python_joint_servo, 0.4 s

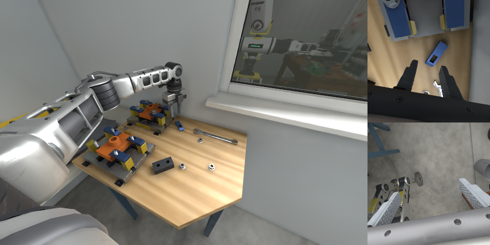R joints 117 100 -94 124 -81 111 -150, 269 -419 206, 0 0 -100, -7 -100 0, 110. L joints 87 36 -85 55 86 -91 87, 582 305 105, 0 0 -100, 93 -38 0, 42. Torso joints 429. Base. Camera 118 37 455, 71 34 -61, 43 -90 0
right.servo_j([2.042, 1.754, -1.637, 2.173, -1.408, 1.941, -2.614])
right.gripper.move(0.110)
left.servo_j([1.512, 0.629, -1.481, 0.966, 1.501, -1.585, 1.516])
left.gripper.move(0.042)
torso.move(0.429)
base.move(0.000, 0.000, 0.000)

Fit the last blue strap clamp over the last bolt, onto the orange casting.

left.servo_j([1.431, 0.503, -1.482, 0.735, 1.475, -1.494, 1.133])
